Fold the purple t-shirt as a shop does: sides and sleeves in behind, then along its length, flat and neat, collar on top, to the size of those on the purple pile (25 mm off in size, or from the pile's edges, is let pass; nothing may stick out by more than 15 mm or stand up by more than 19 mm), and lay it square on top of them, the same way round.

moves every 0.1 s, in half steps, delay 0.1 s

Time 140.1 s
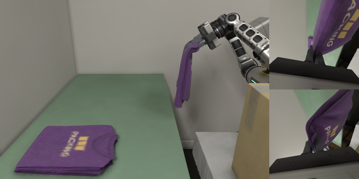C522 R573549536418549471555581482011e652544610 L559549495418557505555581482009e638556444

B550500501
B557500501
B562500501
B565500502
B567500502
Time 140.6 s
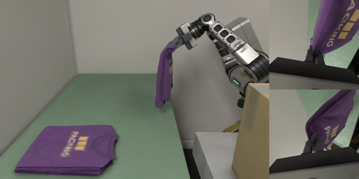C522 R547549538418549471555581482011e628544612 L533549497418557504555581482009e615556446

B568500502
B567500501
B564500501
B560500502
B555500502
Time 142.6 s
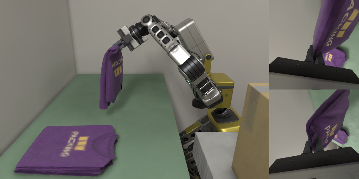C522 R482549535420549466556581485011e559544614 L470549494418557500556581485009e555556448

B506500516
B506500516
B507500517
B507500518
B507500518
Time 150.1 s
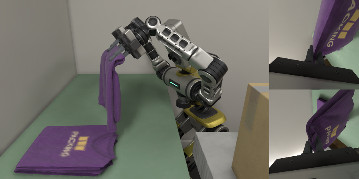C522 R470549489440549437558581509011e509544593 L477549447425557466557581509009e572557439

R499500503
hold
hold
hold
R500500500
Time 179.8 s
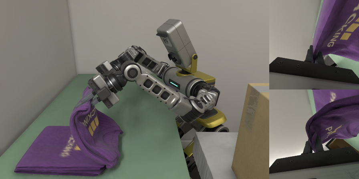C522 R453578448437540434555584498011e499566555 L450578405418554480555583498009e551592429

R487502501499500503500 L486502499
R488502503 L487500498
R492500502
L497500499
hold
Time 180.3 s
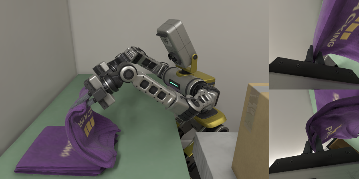C522 R450579448436539434554584497011e498568555 L447578405418553480554584497009e549592431

hold
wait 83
R507494500 L506494499
R514488501 L513490499
R520482502501500497500 L519484500
R522482501 L521482499501500497500
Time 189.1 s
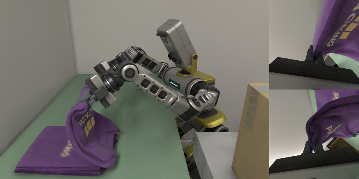C522 R452577448436539434554584497011e498567555 L449577405418553480554584497009e550592431

R524480502 L524480497
R526480500501500497500 L525480499501502497500
R529478501501502497500 L528480499
R531478500501502497500 L529478498501500497500
R533476501 L531476497501500497500
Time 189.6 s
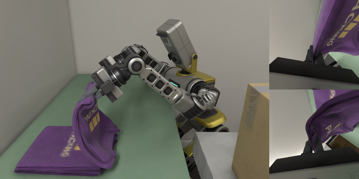C522 R459571448436541435557582497011e502563554 L456571405419555481556583497009e553589429

R532476502501500497500 L531476500502502496500
R533476501501500497500 L531476500
R533476501501502497500 L532474499501500497500
R536476501501502497500 L532476499501500497500
R534476502 L532478499501502497500
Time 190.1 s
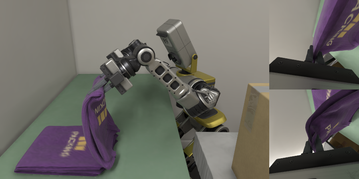C522 R468565448437544436559581497011e507559553 L464565405420557482559581498009e557585428

R533480501501500497500 L532478499501502497500
R533480501 L532480499
R532480502501500497500 L531480500501500497500
R532480502 L528482499
R529482501 L526482500501500497500
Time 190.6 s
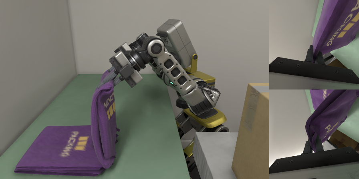C522 R476560448437545437560580497011e511557552 L471560405421559483560580497009e560583427

R526484500500500500500 L526484500
R523486503 L522486501
R518488503501500497500 L516488500
R513494502 L511494498
hold
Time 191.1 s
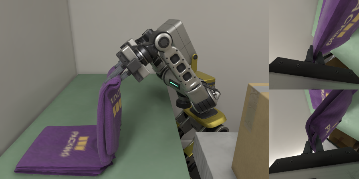C522 R482557448438546437561579497011e515555551 L477556406421560484561579497009e562581427

L502500499
hold
hold
hold
hold
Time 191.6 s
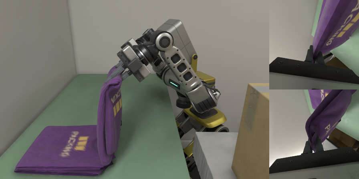C522 R482557448438546437561579497011e515555551 L477556406421560484561579497009e562581427

hold
hold
hold
hold
R501492502 L502494499
R503484501499500503500 L502486499
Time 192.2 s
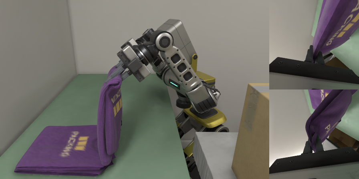C522 R482557448438546437561579498011e515555551 L477556406421560484561579497009e562581427

R504478500 L504480500
R503476501499500503500 L504476500499500503500
R504478502 L504478500
R504482502 L504482500
R503488501
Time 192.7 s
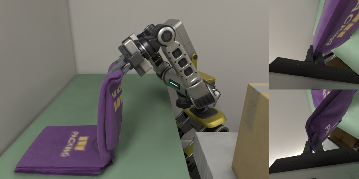C522 R483551448437545437560580497011e518555550 L478551406421559484560580497009e562578429

hold
L499500498
hold
hold
hold
hold
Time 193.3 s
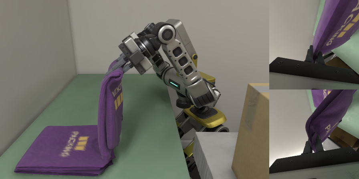C522 R484550448437545437560580497011e519555549 L478550406421559484560580497009e561577429

hold
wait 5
R499506503 L500506500
R499512503 L500512500
R497514502 L500516500
R497514502 L500516500501500497500
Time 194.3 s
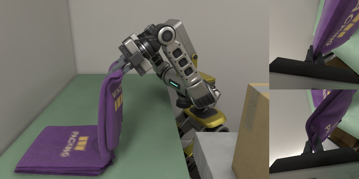C522 R484552449437545437560580497011e518555550 L478552406421559484560580497009e562578429

R498514504501500497500 L500516500
R498514504 L498516501
R497516502 L498516501
R494518501 L498516501
R494516501 L497516499
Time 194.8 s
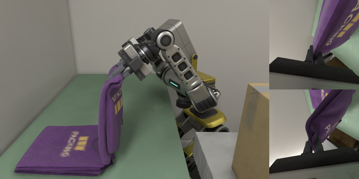C522 R483556449437546437561579497011e516555551 L478556406421560484561579497009e563581427

R494516501 L495516499
R491516501 L493516500
R487516501 L490516499
R487516501 L487516498
R485516502 L486518499
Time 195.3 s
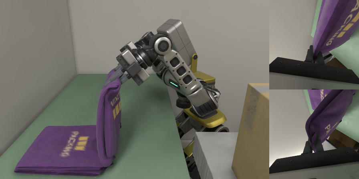C522 R480561449437546437561579497011e513556553 L476561406421560484561579497009e563584426

R482516502 L484518500
R482518502 L483518499
R478518502 L478518499
R472518501498498501500 L476518498
R468520501 L472520501
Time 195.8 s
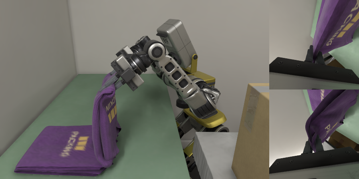C522 R475565449437546437561579497011e509558554 L470565406421560484561579497009e561586426

R466520502499498503500 L471522499499498503500
R466520502 L471520499
R466520502 L471520499
R469520503499500503500 L472520501498500501500
R469520503 L472520501499498503500
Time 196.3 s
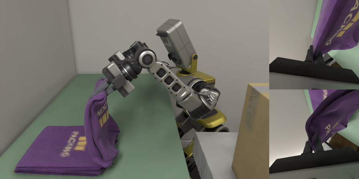C522 R467570449437545436560580497011e505560555 L463570406421559483560580497009e558588427

R471518502499498503500 L474518500499498503500
R471518502 L474516500
R471518502499498503500 L476516498499498503500
R471518502 L476516498
R472518501499498503500 L477516500499498503500
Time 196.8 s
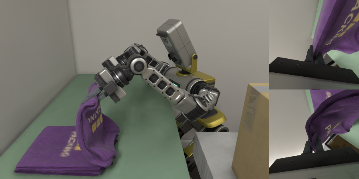C522 R460575449437543436558581498011e501563555 L457575406420557482558581498009e555590428

R475514501 L478514499
R485508502 L488508500498500501500
R494504501 L496502500
hold
hold
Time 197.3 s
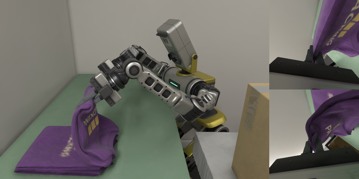C522 R456577449437542435557582498011e499565556 L453577406419556481557582497009e553591429

hold
hold
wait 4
R494504501498500501500 L495506499
R487510501499498503500 L487510498499498503500
R482514502499498503500 L483516499
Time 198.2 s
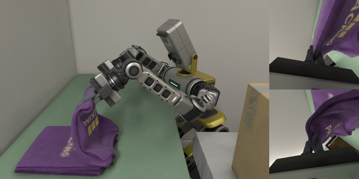C522 R454579449437542435557582498011e498566556 L452578406419555481557582497009e552592429

R482514502499500503500 L483516499498498504500
R482516502499500503500 L483516499498496504500
R481516500500498504500 L481516500
R479516501500498504500 L479516501500498504500
R479518501500500504500 L478518499499498505500
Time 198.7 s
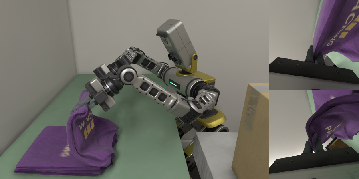C522 R450582449436540434554584498011e497568556 L447582407418553478555583497009e551594429

R479520501 L478520499
R478520502499498503500 L479520501499498503500
R478518502499498505500 L480520498500498504500
R479520501 L480520498500500504500
R479520501500500504500 L480520498500500504500
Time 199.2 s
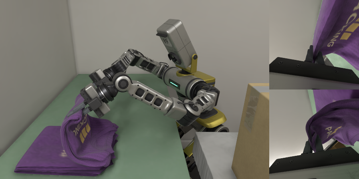C522 R444588449435538434552586498011e494571556 L442588406417550477552585498009e549597430

R478518502500500504500 L479520501500500504500
R479520501500500504500 L479520501500500504500
R481520500500500504500 L481520500
R481518500 L483518499499500503500
R482516502499500503500 L483516499500500504500
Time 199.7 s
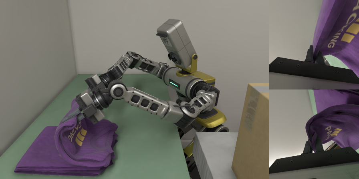C522 R438593449434536434549587498011e493575556 L436593407415548478549587498009e546600432

R484516500500500504500 L486516499
R487514501 L487514498499500503500
L492508498
R497502502
L500500500
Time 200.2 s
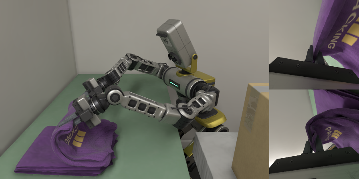C522 R435596450433535435547588498011e491577555 L433596407414546478547588498009e544602433

hold
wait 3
R494504501499498503500 L495504499499496503500
R488510500499498505500e498502501 L488510500498496504500
R484516500499498505500 L484516500497496507500
R486514499499498505500 L483516499497494507500
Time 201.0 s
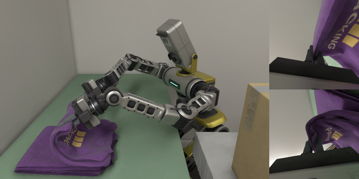C522 R433598450433533434546589498011e491578555 L432598407414544476546589498009e544602433

R482516502499498505500 L481516500499494505500
R482516502500498507500 L482516502499496505500
R482518502500498507500 L483518499500498507500
R484516500500500507500 L483518499500498507500
R484516500500500507500 L483516499500498507500
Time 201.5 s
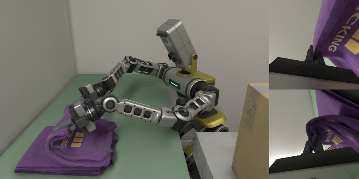C522 R428603450432529433541591498011e490581555 L427603407412539472541591498009e542605435

R486516499501500506500 L484516500500500507500
R486514499501500506500 L486514499500500507500
R488512500500498507500 L487512498500500507500
R489510502 L490510499
R491508501500500504500 L490510499500500504500
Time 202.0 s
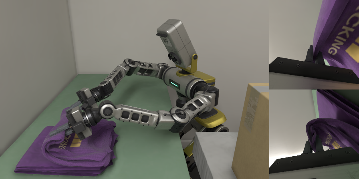C522 R424607450431525433536593499011e489586554 L423607407410534472536593498009e540609436

R496504500
hold
hold
hold
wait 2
R498496501499500503510 L497496499501500502510
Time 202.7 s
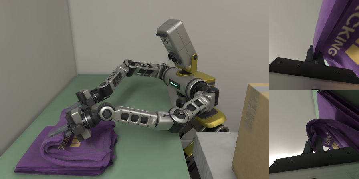C522 R424607450430525433534594499011e489586553 L422607407410533472534594498009e540609437

R496492500499500503517 L496492500499500503519
R494490501499500503500 L494490501499500503500
R496488500499500503512 L494490501500500504513
R496486500500500504500 L496488500
R496486498500500504512 L494488501499500503512
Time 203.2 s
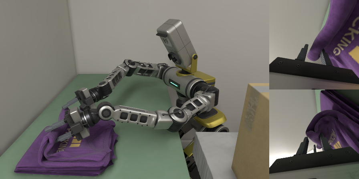C522 R422605450429523433532595498040e489586553 L421605407409530472532595498041e539608438

R495488499 L494486501499500503500
R496488500499500503512 L494486501500500504511
R494486501 L496486500
R496486500500500504511 L496486500502500503511
R496486500 L495486499
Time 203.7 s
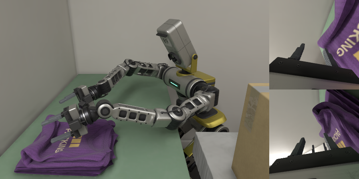C522 R421601450429521433529596498074e489586553 L420601407408528472529596498075e537607439

R496488500499500503505 L496488500499500503505
R496490500499500503500 L497490502498500504500
R497492499 L497494499499498503500
R498496501501500502500
L498498501501500502500
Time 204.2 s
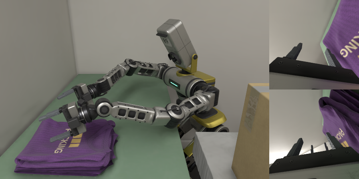C522 R420599450428519433527596499080e490585552 L418599407407525472527596499080e536605440

hold
hold
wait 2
R509496511501496502500 L504496500507496500500
R519492524503492501500 L509492499515492502500
R526490531503492501500 L512486500520490502500
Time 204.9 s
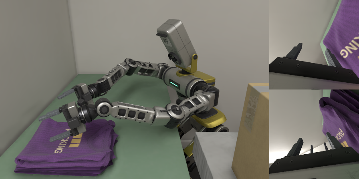C522 R421599451429519432526597500080e489584554 L419599407408525472526597501080e536605440

R528492530503492501500e488468549 L513488502520488502500
R528494530503490501500e490470548 L513488502520488502500
R527494533504490502500 L513488502523488503500e502500499
R528496534504490502500 L513486502523488503500e498500501
R530496533504488500500 L514488503523488503500
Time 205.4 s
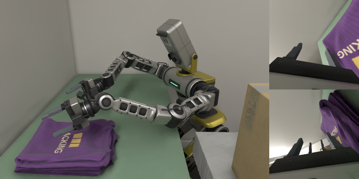C522 R428596459434520427525597504080e485576568 L422595407410529467523595523080e538605439

R530496533504488500500 L515488502524488502500
R529498536505490501500 L515488502524488502500
R530500538504490502500 L516490504524486502500
R530500538503488501500 L516490504525486503496
R529504536504488500500 L516488504525486503500
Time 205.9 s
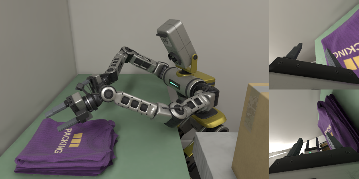C522 R436596469442522422522597510080e484572582 L426592408414535464517587546080e538603439

R529504536505488501500e504484545 L518490506527486502495
R530506538504488502500e503488547 L519490507527486502500
R530508538503488501500 L518492506525486503496
R528512539504488500500 L516492507525486503500
R527512537505488501500 L517492508527486502496
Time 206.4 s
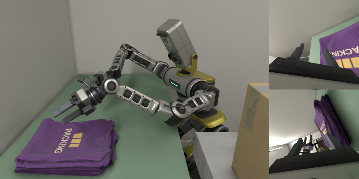C522 R445597479450524417520597516080e484570595 L431589409417542463507574567068e539602438

R527512537505488501500 L517492508527486502500
R526514535505488501500e500512547 L517496508526486500495
R526516535504488502500e499516545 L517498508526486500500
R525520536503488501500e501516544 L515496509525486503496
R524520535504488500500e503516543 L517496508525486503500
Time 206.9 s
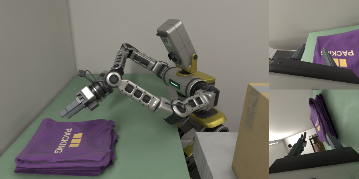C522 R452601489459527413516596522080e484572608 L436588412422550463496554584059e539600438

R521522534504490500500e503518540 L516498507525486503496
R520522532504490502500 L514500508524486502500
R520524532504488502500 L513500511524488502500
R519524531504488502500 L513500511524488502500
R516526530504490500500e507510531 L512502509524488502500
